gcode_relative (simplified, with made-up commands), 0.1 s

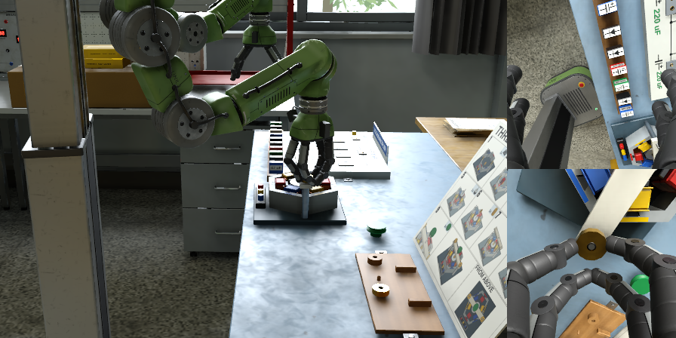R 408 -81 116, 0 0 -100, 93 36 0, 21, tips 17 -18 145, 18 19 146, -18 4 146, -18 -5 146. L 390 442 241, 0 0 -100, 88 -48 0, 126, tips 18 74 147, 18 -74 147, -18 -74 147, -18 74 147. Base. Camera 66 -1301 574, 16 93 -33, 98 -17 0

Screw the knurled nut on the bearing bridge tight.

T1 G91 G1 X0.0 Y0.0 Z0.0 A0.0 B0.0 C0.0 S6.9
T1 M100 (thumb) -0.9 -16.1 6.0
T1 M100 (index) 1.0 22.0 9.0
T1 M100 (middle) 0.0 22.0 13.0
T1 M100 (ring) 0.0 -22.0 13.0
